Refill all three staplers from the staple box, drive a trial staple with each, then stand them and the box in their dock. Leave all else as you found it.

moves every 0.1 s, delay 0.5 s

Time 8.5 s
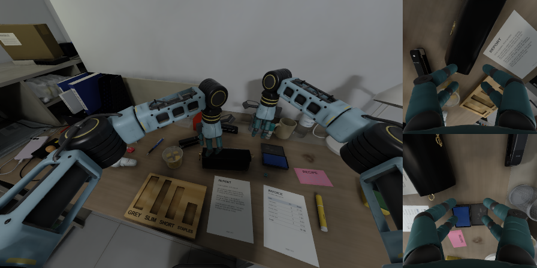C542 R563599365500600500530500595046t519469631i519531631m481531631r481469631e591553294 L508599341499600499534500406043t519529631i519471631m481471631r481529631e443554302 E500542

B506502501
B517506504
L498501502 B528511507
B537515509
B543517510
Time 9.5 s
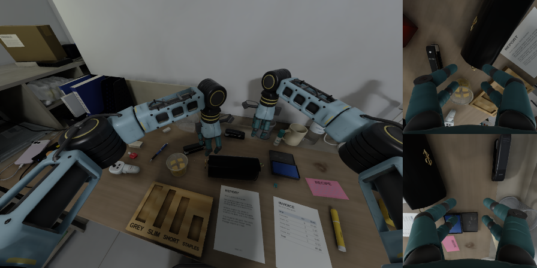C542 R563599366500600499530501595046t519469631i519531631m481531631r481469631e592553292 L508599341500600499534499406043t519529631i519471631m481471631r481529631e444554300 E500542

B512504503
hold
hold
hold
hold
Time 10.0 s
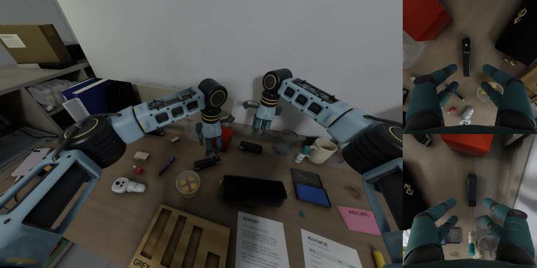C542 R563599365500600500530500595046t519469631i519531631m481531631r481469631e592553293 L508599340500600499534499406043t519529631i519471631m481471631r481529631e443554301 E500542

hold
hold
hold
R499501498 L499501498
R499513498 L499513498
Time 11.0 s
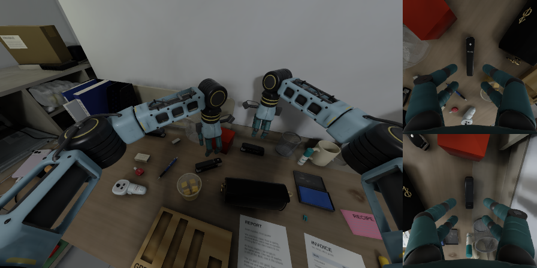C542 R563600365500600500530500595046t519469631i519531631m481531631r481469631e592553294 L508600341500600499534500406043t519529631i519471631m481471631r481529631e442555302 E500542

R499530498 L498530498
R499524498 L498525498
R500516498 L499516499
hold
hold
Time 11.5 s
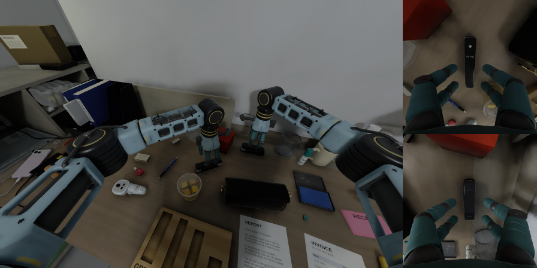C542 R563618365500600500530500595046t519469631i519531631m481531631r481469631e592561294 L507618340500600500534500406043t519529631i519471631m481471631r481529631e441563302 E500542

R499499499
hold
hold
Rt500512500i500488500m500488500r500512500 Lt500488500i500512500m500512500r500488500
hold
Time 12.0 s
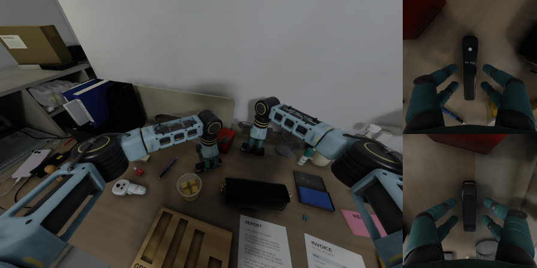C542 R563624365500600500530500595046t519469631i519531631m481531631r481469631e592564293 L507624340500600500534500406043t519529631i519471631m481471631r481529631e441567301 E500542

Rt500512500i500488500m500487500r500512500 Lt500488500i500512500m500512500r500488500
Rt500502499i500496499m500495499r500504499 Lt500498499i500504499m500504499r500496499
Rt500504498i500493497m500492497r500507497 Lt500495498i500509497m500508497r500492497
Rt500508497i500487495m500486494r500513495 Lt500491496i500515494m500514494r500487494
Rt500510497i500486495m500485494r500515495 Lt500490496i500516494m500515494r500485494
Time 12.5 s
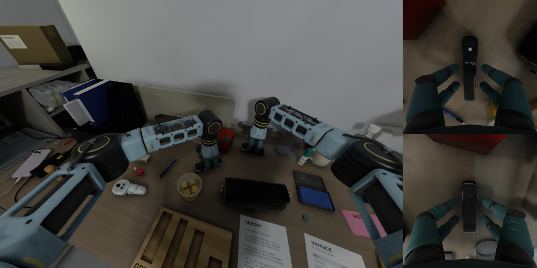C542 R563624365500600500530500595029t519478631i519523631m481523632r481477631e591564293 L507624340500600500534500406026t519521631i519478631m481478631r481522631e441567301 E500542

Rr500515495 Lr500486495
Lt500491497
hold
hold
R499484499 L499485499e501489502
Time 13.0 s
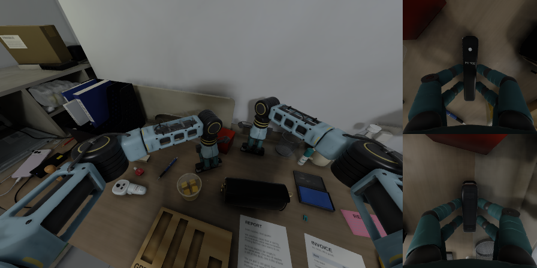C542 R563624365500600500530500595021t519481630i519519630m481519631r481480631e591564293 L507624340500600500534500406019t519517630i519482631m481483630r481517630e441567301 E500542

R499468499 L499471499500501500500e500485502
R499450498 L498462498500508500500e498480502
R498440498500498500500e498473503 L497463497500517500500e500485502
R496438498500492500500 L496472496500528500500e498489501
R492443497500484499500 L496482496500535500500e496492500
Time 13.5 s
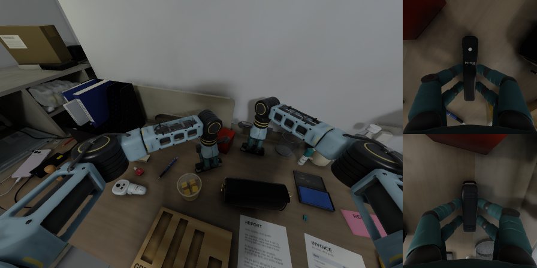C542 R563623365500600500530500595021t519481630i519519630m481519631r481480631e592564293 L507623340500600500534500406019t519517630i519482631m481483630r481517630e441566301 E500542

R488461496500474499500 L495489495500539500500e495494500
R484480495499465500500 L495491496500540500500e496496500
R483493495499461500500 L495491496500541500500e496496500
R482498495500459500500 L495491495500541500500e498495501
R482499495500459500500 L495491495500541501500
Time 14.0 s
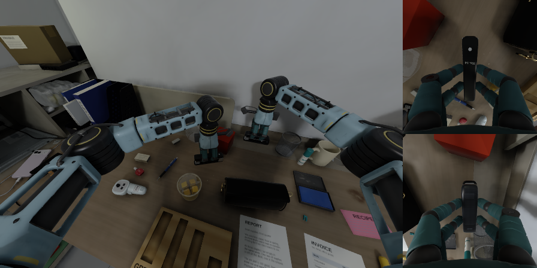C542 R562599365500600501522499598021t519481630i519519630m481519631r481480631e592553294 L506609339500600500506500400019t519517630i519482631m481483630r481517630e439559302 E500542

R481499495500459500500 L495491495500541500500
R482499495500459500500 L495491495500541500500
R482499495500459500500 L495491496500541500500
R482499495500459500500 L495491495500541500500
R482498495500459500500 L495491495500541500500
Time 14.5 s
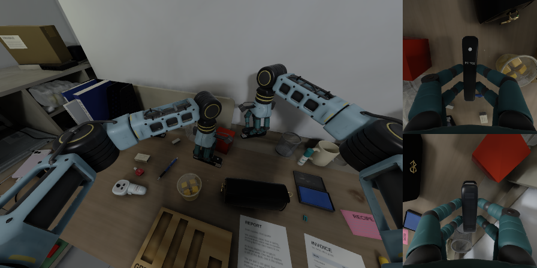C542 R554595363500600500460500592021t519481630i519519630m481519631r481480631e589551295 L504606338500600500442500418019t519517630i519482631m481483630r481517630e437558302 E500542

R482498495500459500500 L495491495500541500500
R482498494500459500500 L495491496500541501500e497494500
R482498494500459500500 L495491496500541501500e497494500
R482498495500459500500 L495491495500541500500
R482498495500459500500e490496503 L496491495499541500500
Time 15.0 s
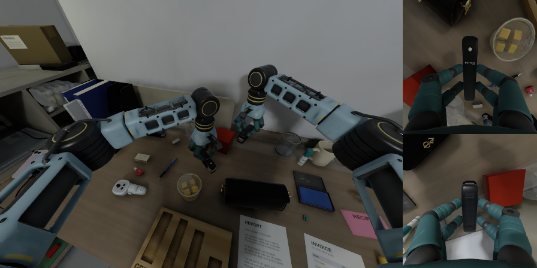C542 R547595362500600500414500551021t519481630i519519630m481519631r481480631e586552296 L502602336500600500405500468019t519517630i519482631m481483630r481517630e434557302 E500542

R481499495500459500500 L496491495500541500500e498496500
R482498495500459500500 L495491496500541500500e498495500
R482498495500459500500 L495491496500541500500e495495499
R482499495500459500500 L495492495500540500500e498496500
R483499495500459500500 L496491495500540501500e497496499
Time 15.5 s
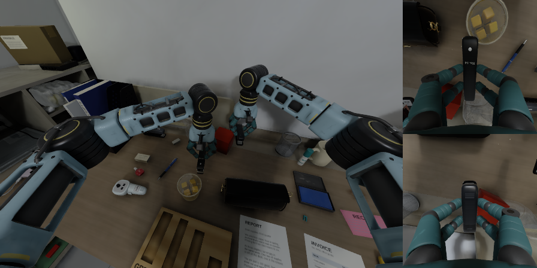C542 R540594360500600500400500498021t519481630i519519630m481519631r481480631e583551298 L501599335500600500403500523019t519517630i519482631m481483630r481517630e432554302 E500542

R483498495500459500500 L496491495500541501500e497496499
R482498495500459500500 L496491495500541500500
R482498494500459500500 L495491495500541500500
R482499494500459500500 L495491495500539500500
R483499495500460501500 L496492496500533500500
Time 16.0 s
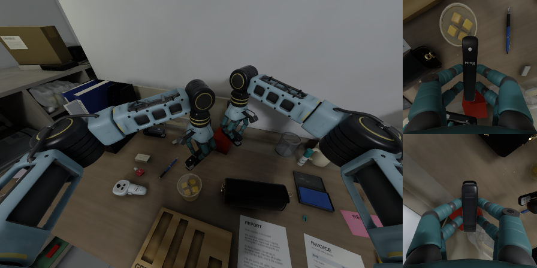C542 R532595358500600499420500440021t519481630i519519630m481519631r481480631e579550299 L499596333500600500434500575019t519517630i519482631m481483630r481517630e431553301 E500542

R483499495500461501500 L498494497500525500500
R486498496500467500500 L499496498500515500500
R489498496501475500500
R494498497501485500500
R497499498
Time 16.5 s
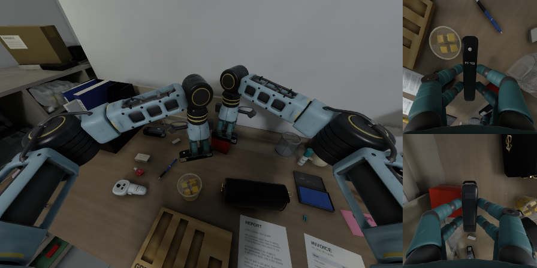C542 R524594356500600499476499403021t519481630i519519630m481519631r481480631e575550300 L497592332500600500491500600019t519517630i519482631m481483630r481517630e429552301 E500542

hold
hold
hold
hold
hold
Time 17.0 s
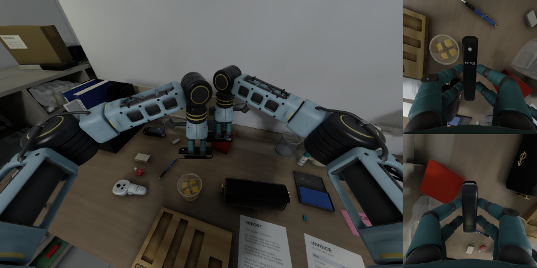C542 R521594356501600500505500400021t519481630i519519630m481519631r481480631e573551301 L497591331500600500500500600019t519517630i519482631m481483630r481517630e429552301 E500542

R501499498 L500500498
hold
hold
hold
hold
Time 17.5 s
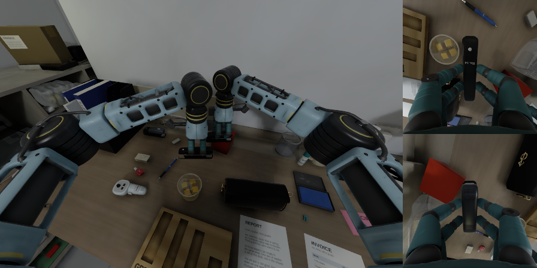C542 R520594356500600500505500400021t519481630i519519630m481519631r481480631e573551301 L497591331500600500500500600019t519517630i519482631m481483630r481517630e429552301 E500542

B494499497
B483496493
R501498497500500500500 B471494488
B461492483
B452490478
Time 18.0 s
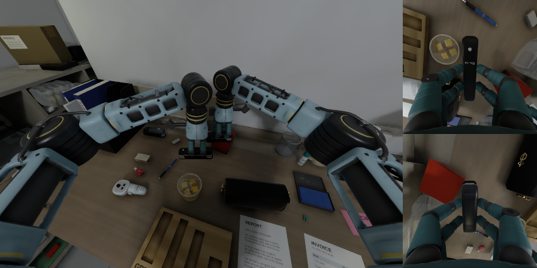C542 R521594356500600500505500400021t519481630i519519630m481519631r481480631e573551301 L497592331500600500500500600019t519517630i519482631m481483630r481517630e429552301 E500542

B445489475
B441488474
R500499498 L500499499 B438488473
B437488472
B439488472
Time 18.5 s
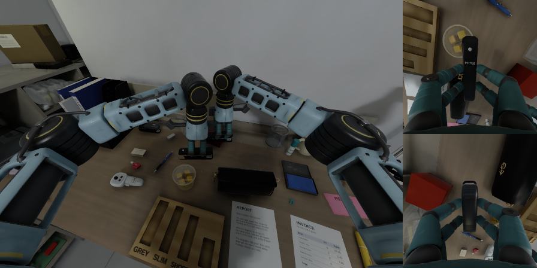C542 R521594355501600500505500400021t519481630i519519630m481519631r481480631e573551300 L497591331500600500500500600019t519517630i519482631m481483630r481517630e429552300 E500542

B443489474
B449490477
Li500516493r500487495 B457491481
B467493486
B478496490
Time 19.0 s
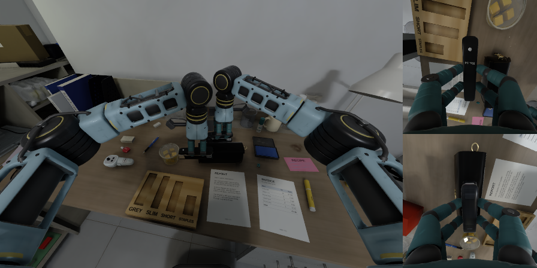C542 R521594356500600500505500400021t519481630i519519630m481519631r481480631e571551305 L497591331500600500500500600019t519517630i519482631m481483630r481517630e427552304 E500542

B489498495
B499495493
B504485483
B507471467
B508458453
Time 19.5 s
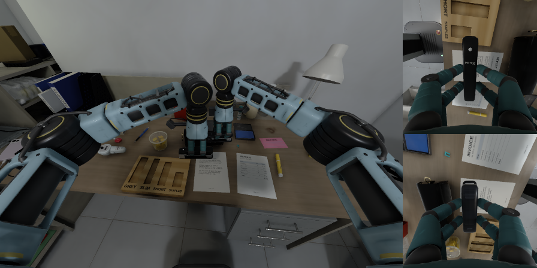C542 R521594356500600500505500400021t519481630i519519630m481519631r481480631e572551302 L497591332500600500500500600018t519517630i519483630m481483630r481517630e428552302 E500542

B509449442
B509443434
Ri500488496r500515494 B509441431
B509442433
B509446438
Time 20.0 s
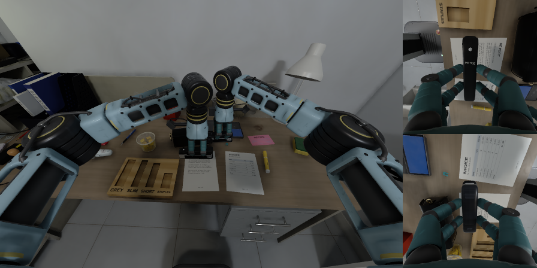C542 R522594356501600500505500400021t519481630i519519630m481519631r481480631e575551300 L498592331500600500500500600018t519517630i519483630m481483630r481517630e431552301 E500542

B508453446
B507464458
B505477472
B502490488
hold
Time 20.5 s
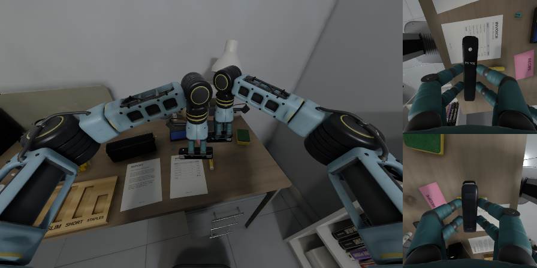C542 R520594355500600500505500400021t519481630i519519630m481519631r481481630e572551300 L497592331500600500500500600018t519517630i519483630m481483630r481517630e428552300 E500542

hold
hold
hold
hold
hold
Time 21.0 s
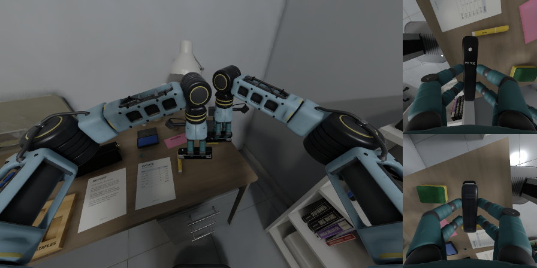C542 R520594355500600500505500400021t519481630i519519630m481519631r481481630e572551301 L496592331500600500500500600018t519517630i519483630m481483630r481517630e427552301 E500542

hold
R500511498
R501526498
R503542498500501500500
R503551498
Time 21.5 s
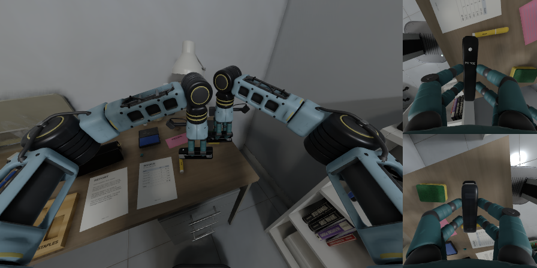C542 R521594356500600500505500400021t519481630i519519630m481519631r481481630e573551301 L497592331500600500500500600018t519517630i519483630m481483630r481517630e428552301 E500542

R503553498
R502548498501501500500
R502536498
R501524498
R501516498
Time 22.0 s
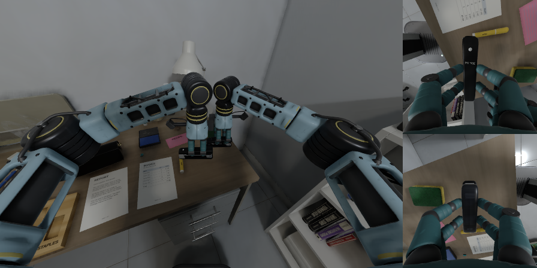C542 R521607355501600499504499400021t519481630i519519630m481519631r481481630e574557300 L497592331500600500500500600018t519517630i519483630m481483630r481517630e429552301 E500542

R500511499
R500507499
hold
hold
hold
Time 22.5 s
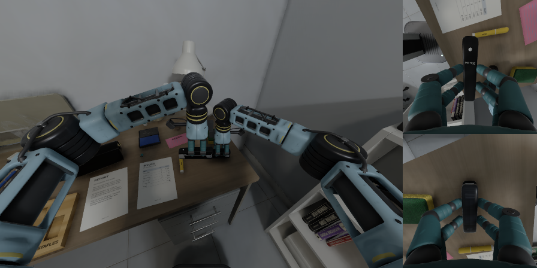C542 R522622355501600500503500400021t519482630i519519630m481519631r481481630e575564300 L497592331500600500500500600018t519517630i519483630m481483630r481517630e429552301 E500542

Rt500506498i500491497m500489496r500511496
Rt500502499i500497499m500496499r500504499
Rt500499500i500501500m500501500r500499500
Rt500497500i500503500m500503500r500497500
Rt500495500i500505500m500505500r500495500
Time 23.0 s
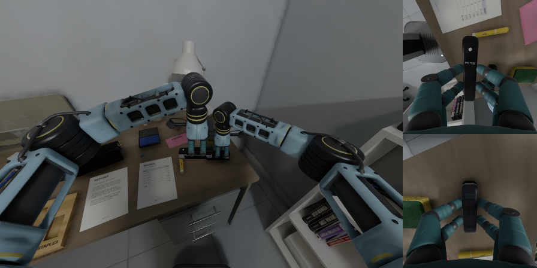C542 R522624355501600500503500400021t519482630i519519630m481519631r481481630e575565300 L497592331500600500500500600018t519517630i519483630m481483630r481517630e429552301 E500542

Rt500492500i500507500m500508500r500492500
Rm500506500r500495500
hold
hold
hold
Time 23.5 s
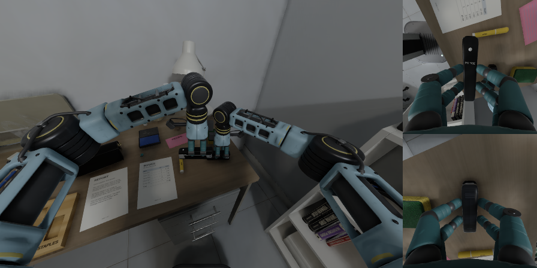C542 R522624355501600500503500400028t519478630i519522630m481522631r481477630e575565300 L497592331500600500500500600018t519517630i519483630m481483630r481517630e429552301 E500542

R500487498e499491502
R503475498
R515466496
R529465495 L501501499
R542468493 L510509500
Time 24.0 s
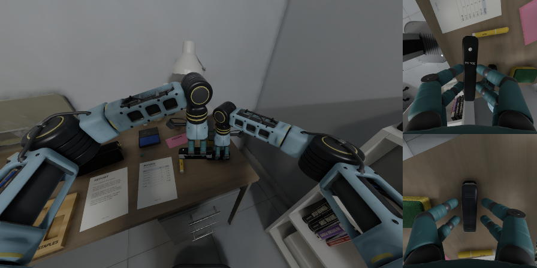C542 R522624355501600500503500400040t519472630i519528631m481528631r481473631e575565300 L497592331500600500500500600018t519517630i519483630m481483630r481517630e429552301 E500542

R551471492499500500500 L522519501
R555473491 L534530503
R557474490 L542538504500501500500
R555474490e535489480 L546543504
R552476491e530490481 L547545504
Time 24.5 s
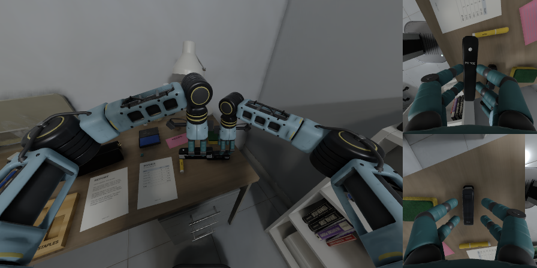C542 R533611354500600501503501400040t519472630i519528631m481528631r481473631e583559298 L499594332500600500500500600018t519517630i519483630m481483630r481517630e430552301 E500542

R542480492e523491483 L546543504501501499500
R531485494 L541539504
R517491496 L531531503
R507495498 L519522501
L509516500
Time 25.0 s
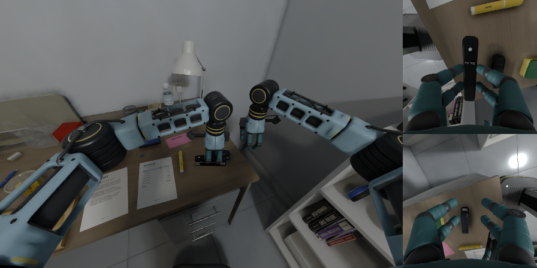C542 R554601351500600500503500400040t519472630i519528631m481528631r481473631e599555289 L515609334499600499501501600018t519517630i519483630m481483630r481517630e446559302 E500542

L503512500
L500507499501500500500
hold
hold
hold
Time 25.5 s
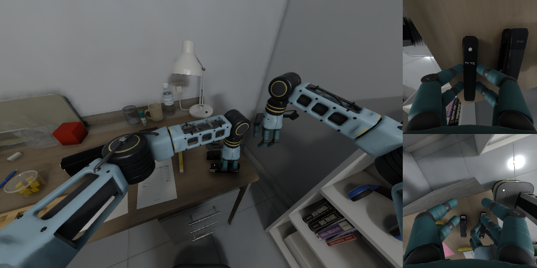C542 R562597349500600500503500400040t519472630i519528631m481528631r481473631e603553286 L528622335500600499502501600018t519517630i519483630m481483630r481517630e460564299 E500542

hold
hold
hold
R498499499
hold
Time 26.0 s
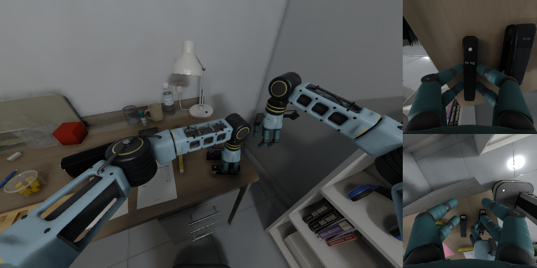C542 R562597349500600500503500400040t519472630i519528631m481528631r481473631e603553286 L528624335500600500502500600018t519517630i519483630m481483630r481517630e461565299 E500542

L498499500
hold
hold
R499499499
hold
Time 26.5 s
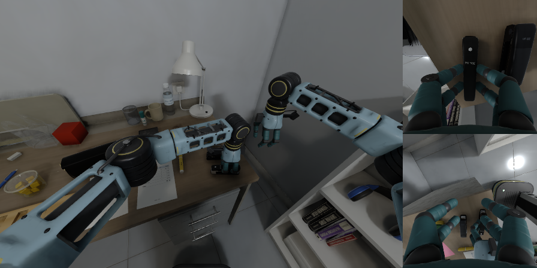C542 R562597349500600500503500400040t519472630i519528631m481528631r481473631e603553286 L528624335500600500502500600018t519517630i519483630m481483630r481517630e461565299 E500542

Lt500496499i500508497m500507498r500493498
Lt500501500i500501500m500499500r500499500
Lt500502500i500498500m500498500r500502500
Lt500504500i500496500m500496500r500504500
Lt500507500i500493500m500493500r500507500
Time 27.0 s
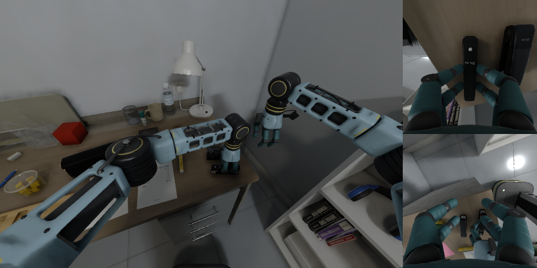C542 R562597349500600500503500400040t519472630i519528631m481528631r481473631e603553286 L528624335500600500502500600018t519517630i519483630m481483630r481517630e461565299 E500542

Lr500507500
hold
Li500498500
hold
Li500499500
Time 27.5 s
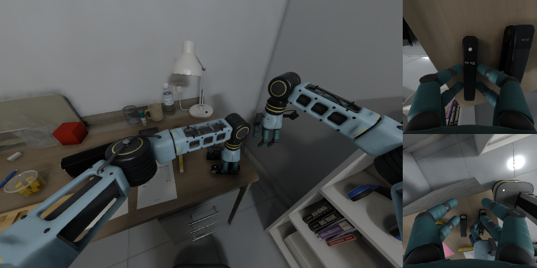C542 R562597349500600500503500400040t519472630i519528631m481528631r481473631e603553286 L528624335500600500502500600028t519522630i519478631m481478631r481521631e461565299 E500542

hold
hold
R490498498500509500500t500495500i500506500m500505500r500494500 L499487498t500507500i500493500m500493500r500507500
R481496496500518500500 L500474497500502500500
R470494494501527500500 L500463489500509500500
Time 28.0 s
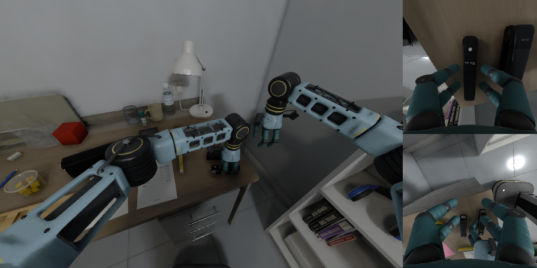C542 R562597349500600500503500400040t519472630i519528631m481528631r481473631e603553286 L528624335500600500502500600036t519526630i519474631m481474631r481526631e461565299 E500542

R466493493501532500500 L501458479500517500500e494480504
R469493494501530500500 L503457470500525500500e491479503
R475494495500523501500m500501500 L504459467500529500500
R485497496500514501500 L504466470499527500500
L502475476499521500500
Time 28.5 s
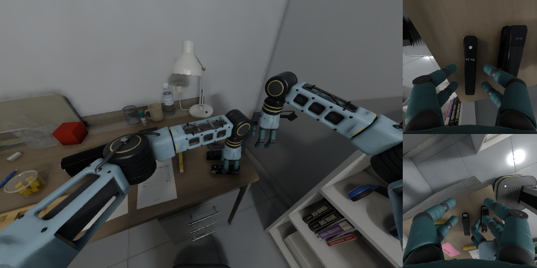C542 R557596349500600500486500401049t519467630i519533631m481532631r481468631e601553288 L528617334500600500505500600048t519532630i519468631m481468631r481532631e460562299 E500542

Rt500500501 L501485485499513500500
hold
hold
R499499499
hold
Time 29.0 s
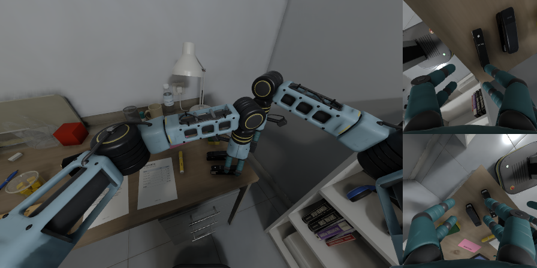C542 R547595347500600500456500410051t519467630i519533631m481533631r481467631e598553291 L530602322500600500543500590049t519533630i519467631m481467631r481533631e457556301 E500542

hold
B500503502
R499499499 B498512509
B496525520
R495498498500500499500 B494538530
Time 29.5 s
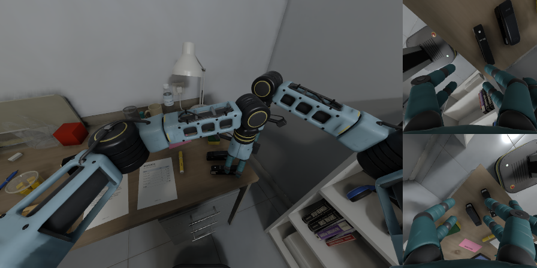C542 R547595347500600500456500410051t519467631i519533631m481533631r481467631e598553290 L530601321500600500546500589049t519533630i519467631m481467631r481533631e457555300 E500542

B492549537
B490556542
R499499499 B489559546
B489560547
B489558545
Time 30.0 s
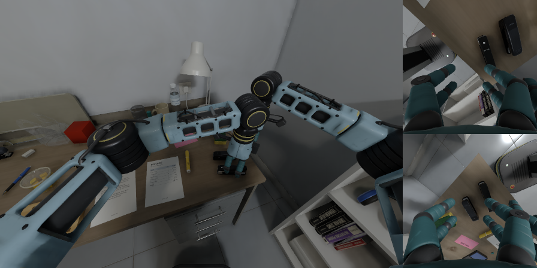C542 R546595347499600500456500410051t519467631i519533631m481533631r481467631e600553289 L529601321500600500546500589049t519533630i519467631m481467631r481533631e459555301 E500542

B491552541
B492544535
B494534526
B497522516
B499509507
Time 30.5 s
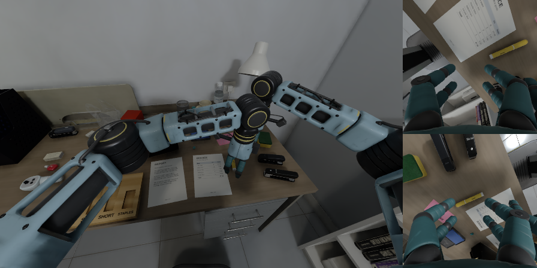C542 R547595347500600500456500410051t519467631i519533631m481533631r481467631e602553289 L531601321500600500546500589049t519533630i519467631m481467631r481533631e462555301 E500542

B503504504
B508507507
B515514513
B520521520
B525527525
